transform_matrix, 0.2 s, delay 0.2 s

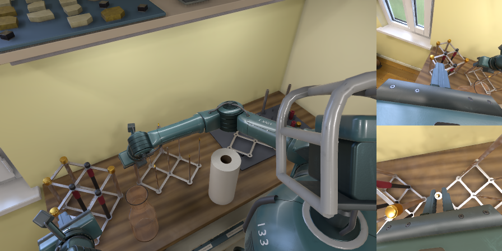R 618 -109 146, 44 -19 -88, -41 -91 0, 14. L 538 205 317, 82 -30 -49, -34 -94 1, 0. Base. Camera 123 308 906, 38 -62 -69, -85 -52 -1
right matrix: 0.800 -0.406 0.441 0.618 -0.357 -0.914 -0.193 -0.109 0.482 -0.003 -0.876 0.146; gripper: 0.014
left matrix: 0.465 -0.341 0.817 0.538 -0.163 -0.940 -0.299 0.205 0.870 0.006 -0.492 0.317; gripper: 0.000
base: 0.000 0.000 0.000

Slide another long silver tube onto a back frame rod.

right matrix: 0.804 -0.398 0.442 0.618 -0.350 -0.917 -0.189 -0.109 0.481 -0.003 -0.877 0.144; gripper: 0.029
left matrix: 0.465 -0.341 0.817 0.537 -0.163 -0.940 -0.299 0.205 0.870 0.006 -0.492 0.317
